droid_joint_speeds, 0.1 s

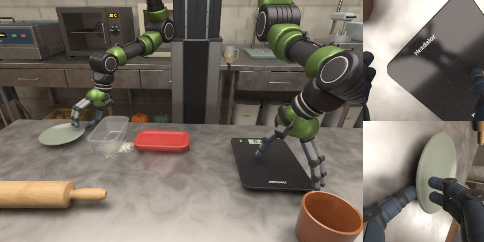R joints 29 -24 107 -1 -71 7, 377 -403 25, 64 -46 -62, 50 -36 79, 14, tips 0 -16 145, 12 15 146, -12 15 146. L joints 5 29 56 25 -112 38, 598 221 50, 9 -1 -100, -76 -65 -6, 126, tips 0 75 145, 12 -74 147, -12 -74 147. Torso joints 813. Camera 1020 -4 387, -88 -5 -46, -6 100 0

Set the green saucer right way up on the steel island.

[0.00, 0.03, 0.02, 0.00, -0.05, 0.00, 0.87, 0.000, 0.000, 0.000, 0.000, 0.000, 0.000, 0.000, 0.000, 0.000, 0.00, 0.00, 0.00, 0.00, 0.00, 0.00, 0.00, 0.000, 0.000, 0.000, 0.000, 0.000, 0.000, 0.000, 0.000, 0.000, 0.000]
